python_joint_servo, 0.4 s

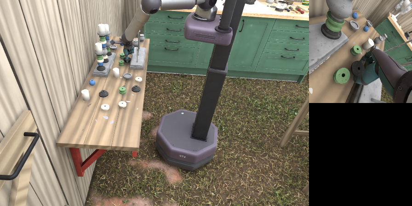R joints -41 90 -39 82 11 23 94, 549 -8 829, -4 -2 -100, 34 -94 0, 34, tips 15 11 124, 15 76 126, 6 45 63, -10 41 57, -22 41 52. Torso joints 890. Base. Camera 32 1362 1625, 16 -75 -64, -97 -25 6
arm.servo_j([-0.718, 1.569, -0.684, 1.436, 0.194, 0.401, 1.645])
arm.gripper.move(0.034)
arm.move_thumb(0.015, 0.011, 0.124)
arm.move_index(0.015, 0.076, 0.126)
arm.move_middle(0.006, 0.045, 0.063)
arm.move_ring(-0.010, 0.041, 0.057)
arm.move_little(-0.022, 0.041, 0.052)
torso.move(0.890)
base.move(0.000, 0.000, 0.000)

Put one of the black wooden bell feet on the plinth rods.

arm.servo_j([-0.720, 1.519, -0.684, 1.472, 0.176, 0.397, 1.607])
arm.gripper.move(0.020)
arm.move_thumb(0.015, 0.024, 0.123)
arm.move_index(0.016, 0.064, 0.124)
arm.move_ring(-0.010, 0.043, 0.056)
arm.move_little(-0.022, 0.042, 0.051)
